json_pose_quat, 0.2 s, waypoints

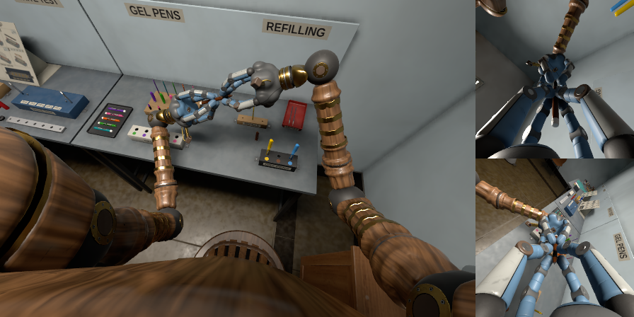R 563 150 321, -4 88 -47, 100 7 5, 18, tips 0 -19 179, 19 0 179, 0 19 179, -18 0 179. L 561 204 293, 7 -87 50, -9 -50 -86, 6, tips 0 13 178, 11 0 178, 0 -13 179, -15 0 179. Camera 100 15 772, 47 10 -87, 22 -98 0
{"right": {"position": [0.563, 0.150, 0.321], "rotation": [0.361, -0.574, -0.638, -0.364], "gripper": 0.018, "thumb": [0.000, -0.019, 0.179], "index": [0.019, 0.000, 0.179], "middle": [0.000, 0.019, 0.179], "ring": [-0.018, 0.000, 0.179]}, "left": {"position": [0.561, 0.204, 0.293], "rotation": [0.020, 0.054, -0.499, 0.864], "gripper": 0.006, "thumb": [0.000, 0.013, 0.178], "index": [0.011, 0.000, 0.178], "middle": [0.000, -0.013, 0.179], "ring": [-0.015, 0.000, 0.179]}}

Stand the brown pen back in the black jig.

{"right": {"position": [0.563, 0.150, 0.322], "rotation": [0.291, -0.449, -0.731, -0.422], "middle": [0.001, 0.019, 0.179], "ring": [-0.019, 0.000, 0.179]}, "left": {"position": [0.560, 0.204, 0.293], "rotation": [0.171, 0.149, -0.485, 0.845], "gripper": 0.000, "thumb": [0.000, 0.006, 0.174], "index": [0.006, 0.000, 0.175], "middle": [-0.004, 0.000, 0.171], "ring": [-0.002, -0.001, 0.172]}}
